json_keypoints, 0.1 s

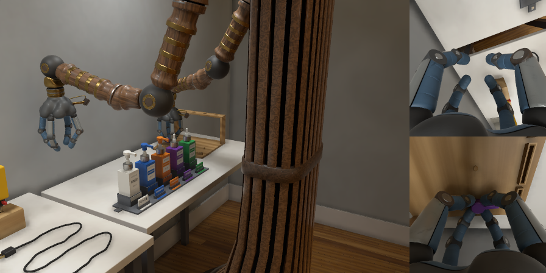R 671 -392 40, 0 0 -100, 69 72 0, 22, tips 0 -20 179, 21 0 178, 0 21 179, -21 0 178. L 615 363 235, 0 0 -100, -91 -43 0, 50, tips 0 35 178, 34 0 179, 0 -35 179, -35 0 179. Base. Camera -549 1271 698, 49 -82 -30, -86 -52 0
{"right": {"points": [670.9, -392.1, 160.1, 656.5, -407.0, 40.1, 685.2, -376.8, 40.1], "thumb": [0.0, -20.4, 178.7], "index": [21.0, -0.4, 178.1], "middle": [0.3, 20.8, 178.9], "ring": [-20.5, 0.3, 178.3]}, "left": {"points": [614.6, 363.1, 354.6, 583.0, 347.7, 234.7, 646.3, 377.4, 234.6], "thumb": [0.0, 35.0, 178.5], "index": [34.5, 0.0, 178.6], "middle": [0.0, -34.5, 178.7], "ring": [-34.6, 0.1, 178.6]}, "base": [0.0, 0.0, 0.000]}

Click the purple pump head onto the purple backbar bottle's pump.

{"right": {"points": [665.7, -384.7, 182.0, 656.5, -394.5, 62.0, 674.5, -374.6, 62.0], "thumb": [0.0, -5.4, 170.4], "index": [0.1, -0.2, 165.9], "middle": [-0.1, -2.2, 165.6], "ring": [0.3, 0.0, 166.2]}, "left": {"points": [614.1, 363.1, 354.8, 582.2, 347.6, 234.9, 646.2, 377.6, 234.8], "index": [34.6, 0.0, 178.4], "middle": [0.0, -34.7, 178.4], "ring": [-34.7, 0.0, 178.4]}}
